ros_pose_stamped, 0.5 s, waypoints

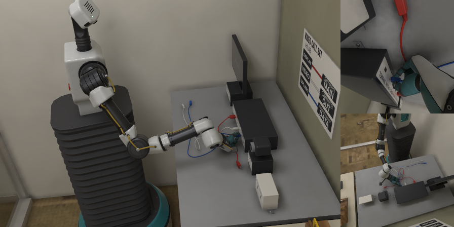R 615 -300 44, 80 60 -2, -8 7 -99, 0, tips 13 39 123, 16 60 126, 6 45 62, -10 43 56, -22 41 51. Base. Camera 99 -1639 1192, 13 81 -57, 97 -22 -10
pose: {position: {x: 0.6152, y: -0.3000, z: 0.0436}, orientation: {x: -0.620, y: 0.354, z: -0.281, w: 0.641}}
gripper: {position: 0.0000}
thumb: {thumb_x: 0.0129, thumb_y: 0.0386, thumb_z: 0.1228}
index: {index_x: 0.0161, index_y: 0.0599, index_z: 0.1256}
middle: {middle_x: 0.0063, middle_y: 0.0453, middle_z: 0.0625}
ring: {ring_x: -0.0102, ring_y: 0.0431, ring_z: 0.0564}
little: {little_x: -0.0221, little_y: 0.0414, little_z: 0.0514}
base: {forward: 0.0000, left: 0.0000, turn_left: 0.000}

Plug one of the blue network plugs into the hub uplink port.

pose: {position: {x: 0.6259, y: -0.2992, z: 0.0490}, orientation: {x: -0.618, y: 0.347, z: -0.287, w: 0.645}}
thumb: {thumb_x: 0.0177, thumb_y: 0.0606, thumb_z: 0.1135}
index: {index_x: 0.0211, index_y: 0.0312, index_z: 0.1118}
middle: {middle_x: 0.0061, middle_y: 0.0452, middle_z: 0.0632}
ring: {ring_x: -0.0102, ring_y: 0.0433, ring_z: 0.0561}
little: {little_x: -0.0214, little_y: 0.0415, little_z: 0.0522}
base: {forward: -0.0001, left: 0.0000, turn_left: 0.000}
